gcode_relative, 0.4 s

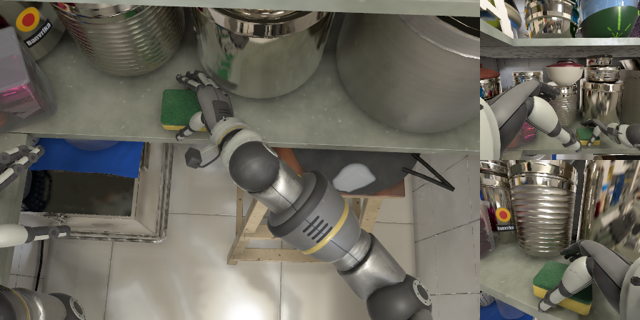R 717 162 1017, 18 67 -72, 97 0 25, 81, tips 13 -10 103, 18 89 104, 3 90 105, -11 90 102, -24 88 86. L 516 275 1244, 52 -60 -61, -85 -32 -41, 81, tips 13 10 103, 18 -89 104, 3 -89 105, -11 -90 102, -24 -88 86. Camera 402 39 1825, 27 2 -96, 5 -100 -1

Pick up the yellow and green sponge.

T1 G91 G1 X0.4 Y0.4 Z-5.5
